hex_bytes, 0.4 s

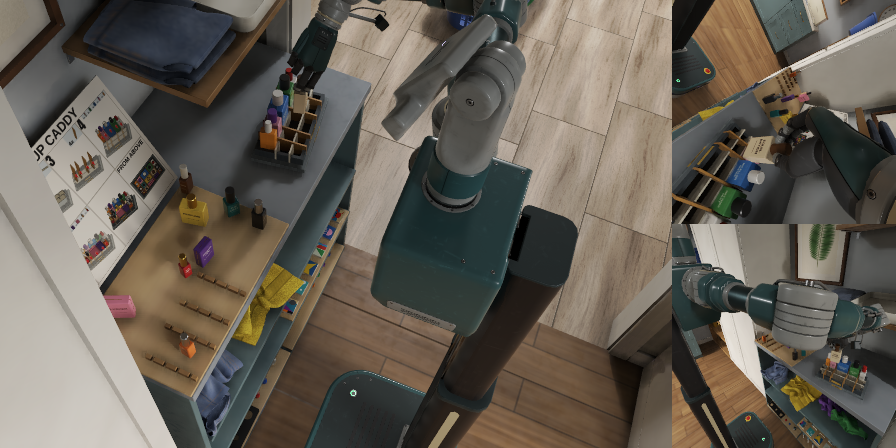R -3 1105 1072, -38 92 6, -20 -1 -98, 13, tips 15 33 124, 24 60 125, 6 61 125, -10 43 56, -22 42 51. Base. Camera 1321, 5 84 54, 100 -6 0

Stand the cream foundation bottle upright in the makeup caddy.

822494A2185F8108EAFFF800800800800800800800800800800800800800800800800800800
